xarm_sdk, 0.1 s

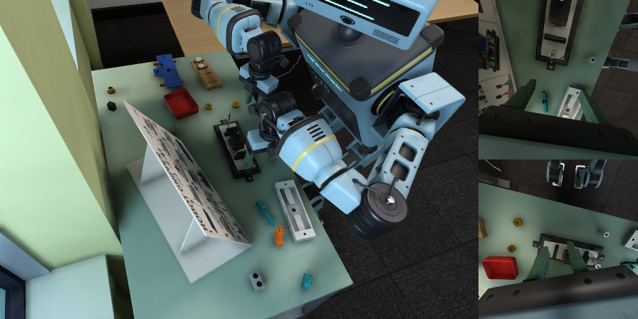R 361 -65 141, 0 -1 -100, -33 94 -1, 34. L 428 122 115, 0 -1 -100, -99 14 0, 82. Base. Camera 801 544 874, -33 -48 -81, -89 46 9
right.set_servo_cartesian([360.8, -65.4, 140.8, -179.7, -0.2, -160.8])
right.set_gripper_position(265)
left.set_servo_cartesian([428.3, 122.4, 115.4, -179.8, -0.6, -98.2])
left.set_gripper_position(631)
base.move(0.0, 0.0, 0.0)

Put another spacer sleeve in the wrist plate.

right.set_servo_cartesian([355.3, -16.7, 119.8, -180.0, 0.1, -150.8])
left.set_servo_cartesian([410.8, 171.7, 98.4, -179.8, -0.6, -99.7])
